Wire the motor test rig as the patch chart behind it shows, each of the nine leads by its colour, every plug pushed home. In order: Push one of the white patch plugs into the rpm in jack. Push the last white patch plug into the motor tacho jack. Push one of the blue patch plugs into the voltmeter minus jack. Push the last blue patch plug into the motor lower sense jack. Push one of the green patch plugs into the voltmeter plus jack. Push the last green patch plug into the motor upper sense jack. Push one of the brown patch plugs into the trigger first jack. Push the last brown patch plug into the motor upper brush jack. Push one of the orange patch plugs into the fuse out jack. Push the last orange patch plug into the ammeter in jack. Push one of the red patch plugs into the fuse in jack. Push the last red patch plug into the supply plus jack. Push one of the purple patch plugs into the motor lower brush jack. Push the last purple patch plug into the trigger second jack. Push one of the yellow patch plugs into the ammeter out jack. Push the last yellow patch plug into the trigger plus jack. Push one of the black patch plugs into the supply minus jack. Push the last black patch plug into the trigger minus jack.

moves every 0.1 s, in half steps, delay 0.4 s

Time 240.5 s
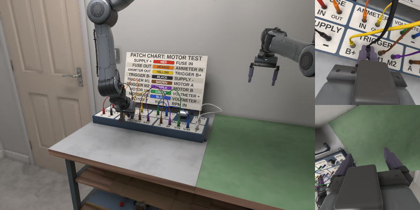C520 R626559497498600502586502449094e622519407 L465606504517571568597500476011e446484470

L501510494496500501500
L497500500498500501500e500498510
L498498501500500500500e500498510
hold
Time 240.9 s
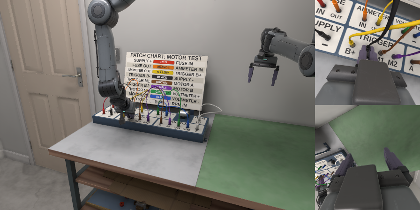C520 R626559497498600502586502449094e622519407 L465607504516572568597500477011e446485470

hold
hold
L498498501500500500511
hold
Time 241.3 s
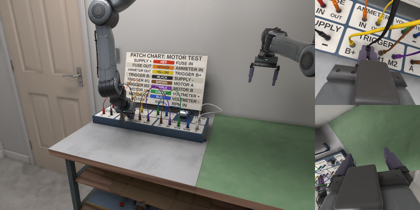C520 R626559497498600502586502449094e622519407 L465607504516572568597500477011e446485471

hold
hold
hold
hold
L499498496
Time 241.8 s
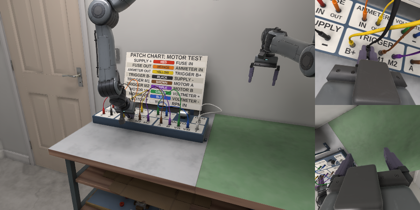C520 R626559497498600502586502449094e622519407 L465607504516572568597500476011e446485471

L498490487
L494480475
L490464455498500501500
L483450438494500502500
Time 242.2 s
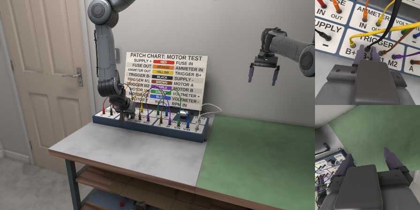C520 R626559497498600502586502449094e622519407 L464606504516572568597500476022e446484472

L479442426485500503500
L480438424476500505537
L483444428473500507500
L485454437476500507500
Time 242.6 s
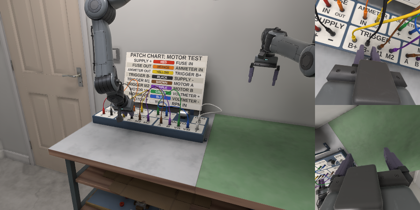C520 R626559497498600502586502449094e622519407 L463600497516573567597500476022e443481471

L490470451485500503500e494476529
L491482467493500500500e501496519
L498492487e503502510
Le501500502
